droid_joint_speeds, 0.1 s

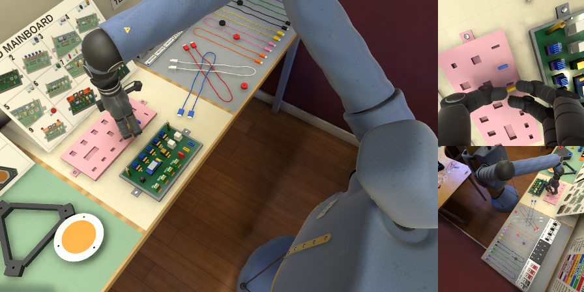R joints 126 12 -120 94 -67 36 10, 770 28 774, -5 1 -100, -93 37 5, 6, tips 0 -18 158, 15 17 160, -15 5 158. Torso joints 320. Base. Camera 233 352 1618, 27 -44 -85, -83 -56 3

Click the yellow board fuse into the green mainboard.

[0.07, 0.02, 0.01, 0.01, -0.03, 0.07, -0.11, 1.00, 0.000, 0.000, 0.000, 0.000, 0.000, 0.000, 0.000, 0.000, 0.000, 0.001, 0.000, 0.000, 0.00]
